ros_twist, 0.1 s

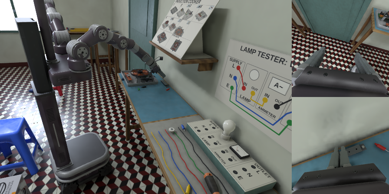R 718 -209 63, 63 -35 -70, -50 -87 -1, 8. L 216 505 141, 74 -13 -66, -19 -98 -2, 94. Base. Camera -214 -1205 603, 53 70 -49, 81 -58 5

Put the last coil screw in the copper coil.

right_twist: {linear: {x: -0.166, y: 0.083, z: 0.086}, angular: {x: -0.05, y: 0.04, z: 0.10}}
right_gripper: {position: 0.000}
left_twist: {linear: {x: 0.000, y: 0.000, z: 0.000}, angular: {x: 0.00, y: 0.00, z: 0.00}}
left_gripper: {position: 0.094}
cmd_vel: {linear: {x: 0.000, y: 0.000}, angular: {z: 0.00}}
